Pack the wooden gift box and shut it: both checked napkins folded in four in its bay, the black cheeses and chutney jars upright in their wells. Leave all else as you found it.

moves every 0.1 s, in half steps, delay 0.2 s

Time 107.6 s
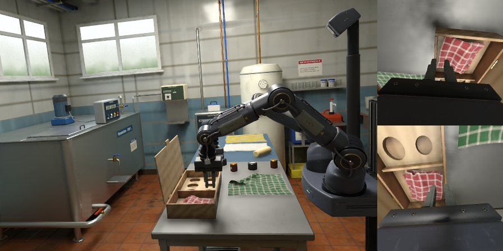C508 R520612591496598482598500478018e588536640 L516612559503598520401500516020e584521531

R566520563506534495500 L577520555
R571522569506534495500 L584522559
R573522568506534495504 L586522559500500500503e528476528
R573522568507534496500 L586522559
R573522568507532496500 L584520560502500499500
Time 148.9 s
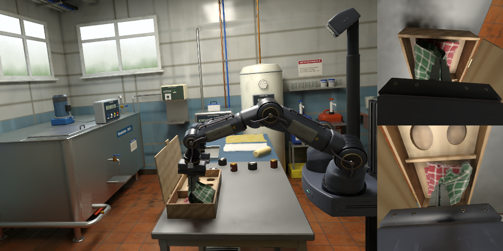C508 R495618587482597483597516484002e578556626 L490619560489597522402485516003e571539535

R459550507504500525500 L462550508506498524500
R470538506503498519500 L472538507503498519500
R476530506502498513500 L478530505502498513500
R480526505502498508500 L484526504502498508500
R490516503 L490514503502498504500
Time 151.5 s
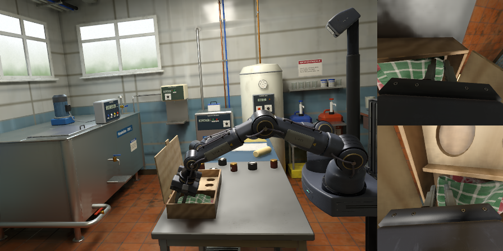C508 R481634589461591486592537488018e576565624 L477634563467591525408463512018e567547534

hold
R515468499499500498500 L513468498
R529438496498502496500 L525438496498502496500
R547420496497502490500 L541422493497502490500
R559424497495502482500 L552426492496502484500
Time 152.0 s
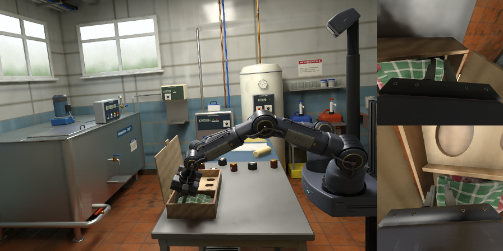C508 R483627589462592486592536487018e577559627 L479628562468591525407464513018e569542533

R568424497495502478500 L561426487496502479500
R575426498495502478503 L568424484494502476500e530454501
R575442516495504480500e525448545 L580434473494498476500e536450495
R569468539491510487507 L586448466495496480500e543448487
R565492561490516494500 L587466456495492485500e548446480
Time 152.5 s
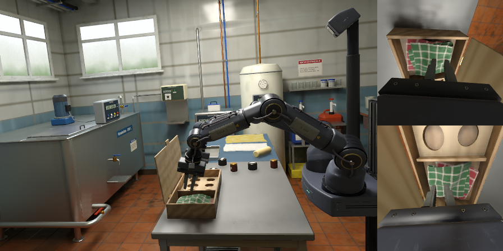C508 R499610588477596483597521484018e584542634 L494610559484596522403480515018e578527532

R564504573489518501504 L588476453492490488500
R567510583488520504500 L592480447493488490500
R568512585488520504505 L593480448493488490500
R564512582488518504500 L592482447493488490500
R563512580490518503504 L588482449494488492500
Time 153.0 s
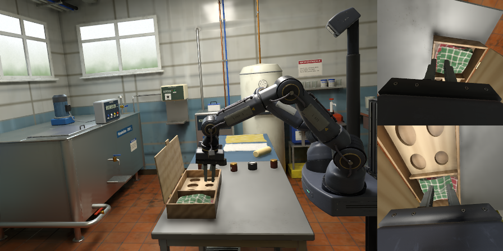C508 R516609607476594478593516468034e598528657 L517602546493598516401492507018e594512525

R565512584490520503500 L590482448494488492500
R564510582488520504504 L586482452494488492500
R564512582488518504500 L556488469
R563512580490518503504 L520496490498498496500
R562512583490520503500 L502500499
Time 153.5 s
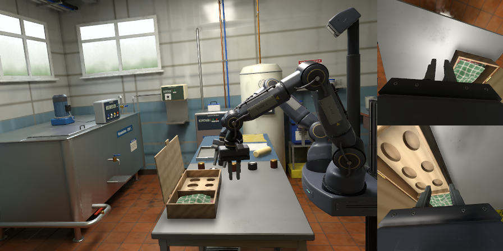C508 R534613631467590473584515449042e616520672 L540598533499599510400499496018e610504518

R562510583488520504505
R563510580488518504500
R564512582490518503504
R563512580490518503500
R561510581489520505504
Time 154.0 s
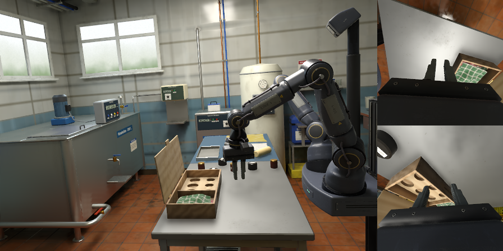C508 R548616651460587471574512434055e635518683 L540598533500600510400500496018e610504518

R564510582489520505500
R565512584488520504504
R563512585490518503500
R566512585490520503504
R565512584488520504500
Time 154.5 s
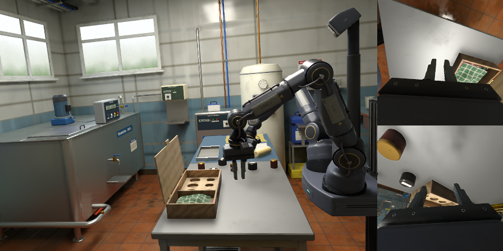C508 R564619673451582470561508421063e655520690 L540598533500600510400500496018e610504518

R564512582488520504505
R562512583489520505500
R559510577491518505500
R538506548495512503500
R515502517
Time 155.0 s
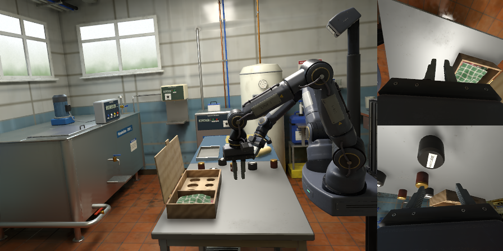C508 R581622695443577472546501411072e672525694 L540598533500600510400500496018e609504518

hold
hold
hold
hold
R501498497 L503498496
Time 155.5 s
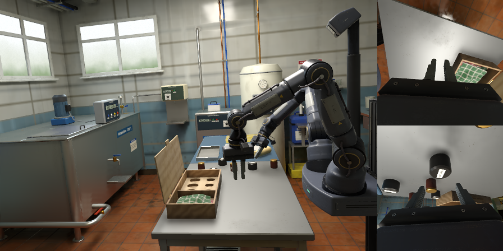C508 R584623700441576473543500409072e673526694 L540598533500600510400500496018e609504518

R500498496
R500498496
hold
hold
R500520496
R499542494
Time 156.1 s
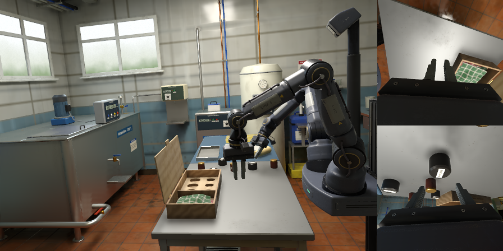C508 R584623699442576473543500409072e673526694 L540598533500600510400500496018e610504518

R500552496
R501548497500500500497
R502540499
R502532499
R502516499500500500496
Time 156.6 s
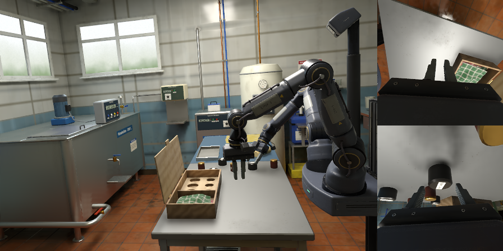C508 R583635699442576472543500410072e672535701 L540598533500600510400500496018e610504518

hold
hold
R504498498500500500497
hold
R501498497500500500497
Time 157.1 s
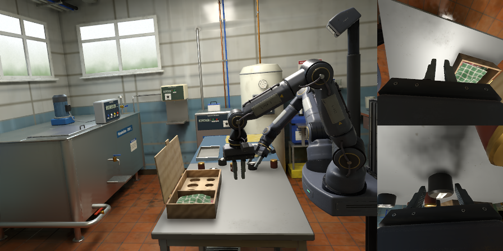C508 R583637699442576472543500410065e671537702 L540598533500600510400500496018e610504518

hold
R501498497502500499497
R502498499
R502498499500500500497
hold
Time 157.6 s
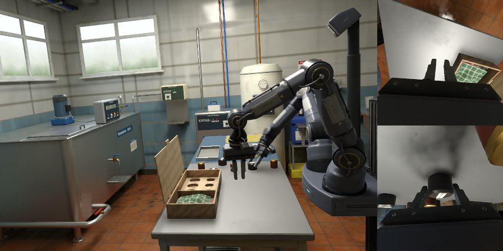C508 R583637698442577473543500410059e671536702 L540598533500600510400500496018e610504518

R502498499500500500497
hold
hold
R502498499500500500496
R501498497500500500508
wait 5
R502454499
R501408497
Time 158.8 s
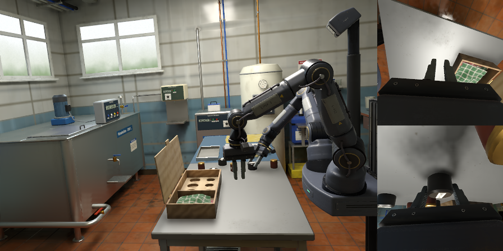C508 R583637698442577473543500410056e671536702 L540598533500600510400500496018e610504518

R495386491
R483400480
R459432458499496503500
R434466437499492503500
R422486425500490500500
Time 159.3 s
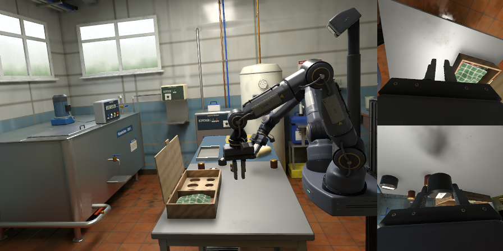C508 R581615696442577473543500410056e670520689 L540598533500600510400500496018e610504518

R423496427500492500500
R421498424501494502500 L503498496
R424498424501494502500
R423498423500492500500
R422498425500492500500
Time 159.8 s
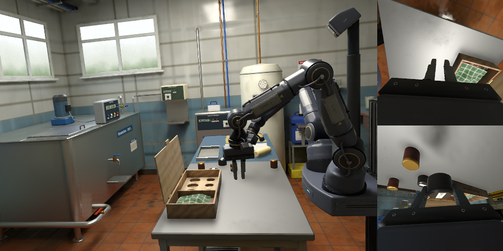C508 R560613677444576468549500413056e653521691 L540598533500600510400500496018e610504518

R421498424500492500500
R423496423500492500500
R423496423501492502500
R422498425501494502500
R422498425500494500500
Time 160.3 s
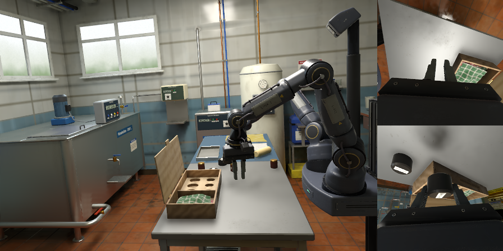C508 R539613656447577464556500417056e631524688 L540598533500600510400500496018e610504518

R424498424500492500500
R424498426501492502500
R424498426501494502500
R424498426500494500500
R422498425500492500500
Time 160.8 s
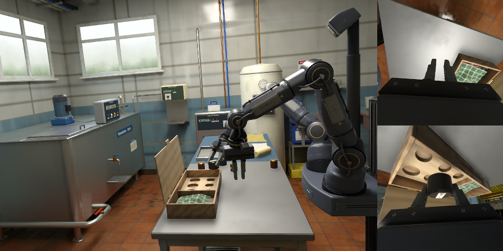C508 R517614637449577461561500421056e610529677 L540598533500600510400500496018e610504518

R422498425499492503500
R426498430499494503500
R437504438500494500500
R447514448500494500500
R469534471
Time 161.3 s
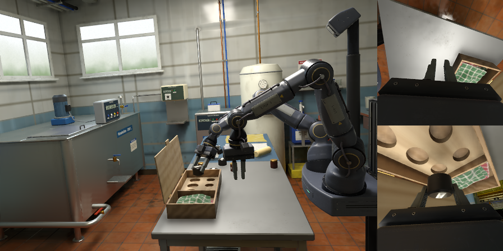C508 R496614617452577457566500425056e592539663 L540598533500600510400500496018e610504518

R487546488
R496532497
R500510500
hold
hold
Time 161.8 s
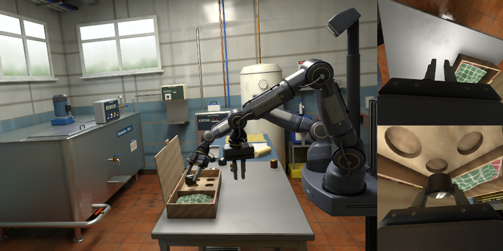C508 R490622611453577456568500426056e587547659 L540598532500600510400500496018e610504518

hold
hold
R504498503
hold
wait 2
R497518499
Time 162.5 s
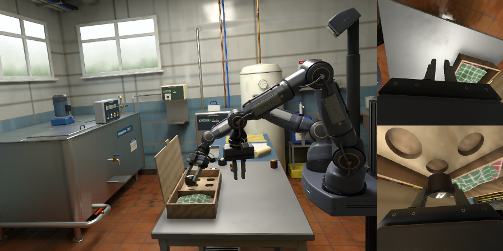C508 R490622611453577456568500426056e587547659 L540598532500600510400500496018e610504518

R493540499
R494548501
R498540501
R503536501
R503530501501500502510
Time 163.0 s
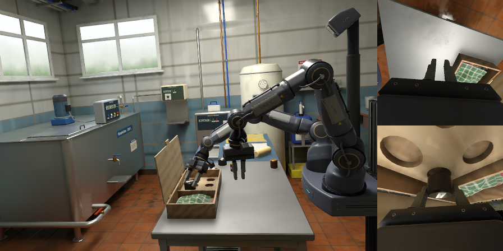C508 R489632611453577456568500426056e584553659 L540598532500600510400500496018e610504518

R503518501500500500507
R504504498500500500500
hold
hold
hold
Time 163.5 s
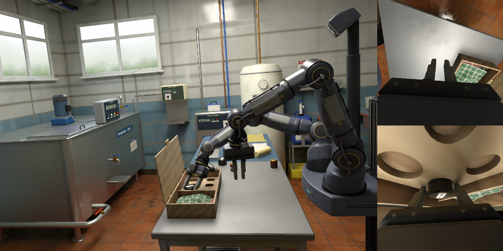C508 R489636611452576456568500426063e584556659 L540598533500600510400500496018e610504518

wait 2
R502468499
R502434499
R503412501
R504416504
R510434520500502500500
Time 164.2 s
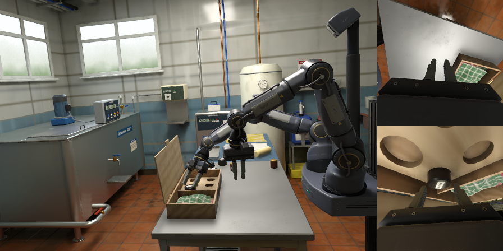C508 R489622611453577457568500426063e586549659 L540598532500600510400500496018e610504518

R518452540499506498500
R529476566502516495500
R538494584502524490500
R541506594502526490500
R544508604502526490503
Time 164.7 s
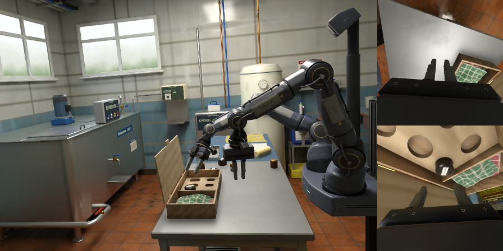C508 R494614624451579462559498420063e594538664 L540598532500600510400500496018e610504518

R546508604502526490500
R545506603502526490500
R545506603503526492500
R546508604503526492500
R546508600502524490500
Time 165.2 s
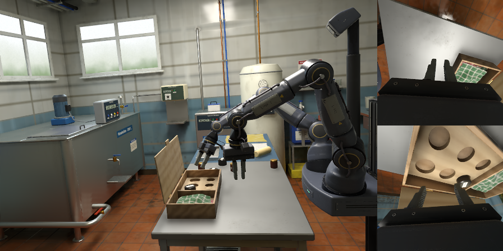C508 R505617652450583476538496408066e604531671 L540598533500600510400500496018e610504518

R546506600502524490500
R546506600502526490500
R546506604502526490503
R546506604503526492500
R547506602503526492500
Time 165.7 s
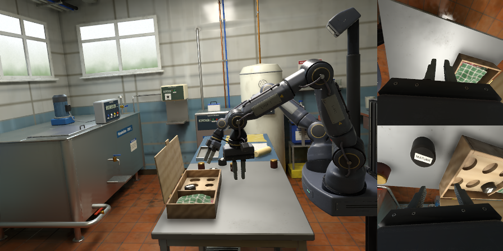C508 R517619679454588488515495401066e612527677 L540598533500600510400500496018e610504518

R546506600502526490500
R547506602502526490500
R547508602502526490500
R546506600503526492500
R547506602503526492500
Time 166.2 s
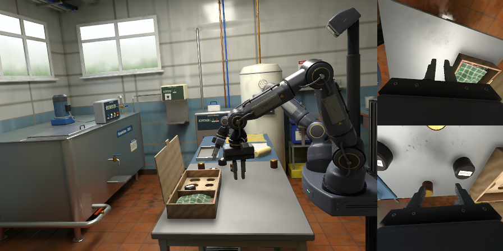C508 R529621706460592500490496401069e616528681 L540598533500600510400500496018e610504518

R548506599502526490503
R548506599502526490500
R544506592503522492500
R530502559502514495500
R512498519
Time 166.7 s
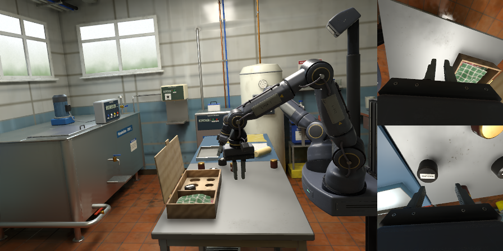C508 R541623733469594510467499405072e617533687 L540598533500600510400500496018e610504518

hold
R501498497
hold
hold
hold
hold
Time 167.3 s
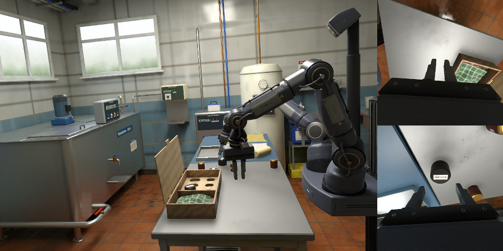C508 R542623736470595511466500406072e617534687 L540598533500600510400500496018e610504518

R501498497
hold
R501498497
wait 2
R503518496
R502540495
R502552495
R503548496500502500497e493526513
R503540496501502502496
